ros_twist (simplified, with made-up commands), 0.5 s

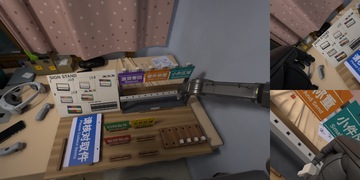R 537 -341 234, -1 -10 -100, 100 0 -1, 8, tips 13 25 104, 14 52 105, 6 37 53, -9 35 47, -18 35 43. L 266 384 582, 0 0 -100, -100 0 0, 81, tips 13 10 103, 18 -89 104, 3 -90 105, -11 -90 102, -24 -88 86. Base. Head -8 50. Camera 128 -11 822, 64 -9 -77, -14 -99 0

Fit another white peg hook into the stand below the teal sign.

right_twist: {linear: {x: 0.093, y: -0.003, z: -0.027}, angular: {x: 0.00, y: 0.00, z: 0.00}}
right_gripper: {position: 0.000}
right_thumb: {thumb_x: 0.000, thumb_y: 0.000, thumb_z: 0.000}
right_index: {index_x: 0.000, index_y: 0.000, index_z: 0.000}
right_middle: {middle_x: 0.000, middle_y: 0.000, middle_z: 0.000}
right_ring: {ring_x: 0.000, ring_y: 0.000, ring_z: 0.000}
right_little: {little_x: 0.000, little_y: 0.000, little_z: 0.000}
left_twist: {linear: {x: 0.001, y: 0.001, z: 0.000}, angular: {x: 0.00, y: 0.00, z: 0.00}}
left_gripper: {position: 0.081}
left_thumb: {thumb_x: 0.000, thumb_y: 0.000, thumb_z: 0.000}
left_index: {index_x: 0.000, index_y: 0.000, index_z: 0.000}
left_middle: {middle_x: 0.000, middle_y: 0.000, middle_z: 0.000}
left_ring: {ring_x: 0.000, ring_y: 0.000, ring_z: 0.000}
left_little: {little_x: 0.000, little_y: 0.000, little_z: 0.000}
cmd_vel: {linear: {x: 0.000, y: 0.000}, angular: {z: 0.000}}
head: {pan: 0.00, tilt: 0.00}
